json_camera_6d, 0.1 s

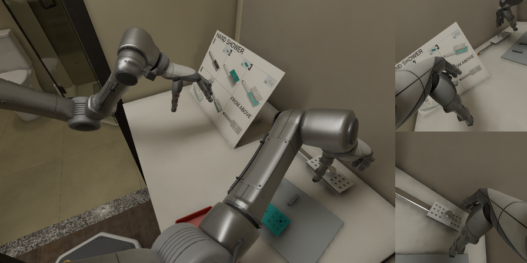R 369 99 541, 13 72 68, 94 -31 16, 104, tips 9 -10 133, 25 112 135, 7 113 135, -11 113 131. L -19 -91 649, 16 74 66, -92 35 -17, 104, tips 9 10 133, 25 -112 135, 6 -113 135, -11 -113 131. Base. Camera 565, -5 -71 -71
{"right": {"position": [0.369, 0.099, 0.541], "rotation": [-0.323, -0.618, 0.717, 0.938, -0.310, 0.156], "gripper": 0.104, "thumb": [0.009, -0.010, 0.133], "index": [0.025, 0.112, 0.135], "middle": [0.007, 0.113, 0.135], "ring": [-0.011, 0.113, 0.131]}, "left": {"position": [-0.019, -0.091, 0.649], "rotation": [0.357, 0.578, -0.734, -0.921, 0.349, -0.173], "gripper": 0.104, "thumb": [0.009, 0.010, 0.133], "index": [0.025, -0.112, 0.135], "middle": [0.006, -0.113, 0.135], "ring": [-0.011, -0.113, 0.131]}, "base": [0.000, 0.000, 0.000]}

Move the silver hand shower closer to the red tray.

{"right": {"position": [0.368, 0.098, 0.541], "rotation": [-0.323, -0.616, 0.719, 0.938, -0.311, 0.155], "gripper": 0.104, "thumb": [0.009, -0.010, 0.133], "index": [0.025, 0.112, 0.135], "middle": [0.007, 0.113, 0.135], "ring": [-0.011, 0.113, 0.131]}, "left": {"position": [-0.020, -0.092, 0.650], "rotation": [0.356, 0.575, -0.736, -0.921, 0.350, -0.172], "gripper": 0.104, "thumb": [0.009, 0.010, 0.133], "index": [0.025, -0.112, 0.135], "middle": [0.006, -0.113, 0.135], "ring": [-0.011, -0.113, 0.131]}, "base": [0.011, -0.014, 0.004]}
